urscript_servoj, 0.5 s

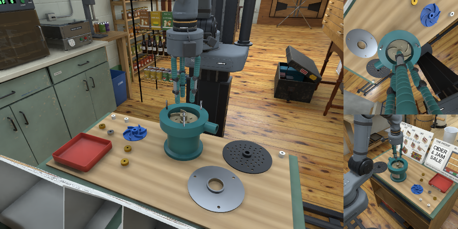R joints -8 2 14 115 -15 59 -10, 521 59 1038, 0 0 -100, 0 -100 0, 37. Torso joints 807. Base. Camera 1078 255 1334, -78 -34 -52, -38 92 -2
servoj([-0.1482, 0.0357, 0.2474, 2.0128, -0.2704, 1.0254, -0.1668])
rq_move(181)
set_torso([0.807])
set_base([0.000, 0.000, 0.0000])

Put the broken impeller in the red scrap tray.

servoj([-0.1554, 0.0450, 0.3104, 2.0690, -0.2292, 0.8830, -0.1270])
rq_move(187)
